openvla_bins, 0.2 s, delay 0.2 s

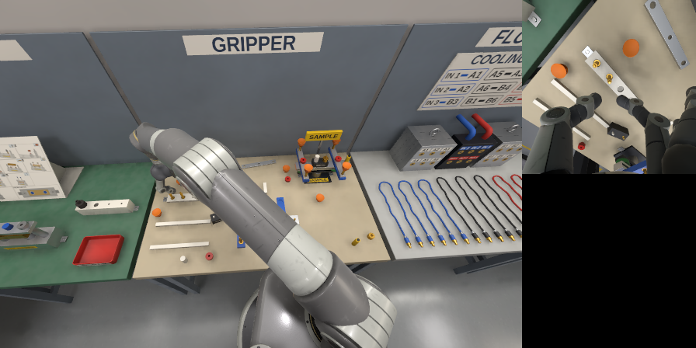R -363 51 896, 1 60 80, 65 -61 45, 25, tips 0 -25 176, 30 124 157, 0 23 178, -30 125 157. Base. Camera 1725, 0 -59 -80

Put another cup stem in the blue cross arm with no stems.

128 129 130 128 129 129 42 128 128 128 128 128 128 128 128 128 128 128 128 128 128 128
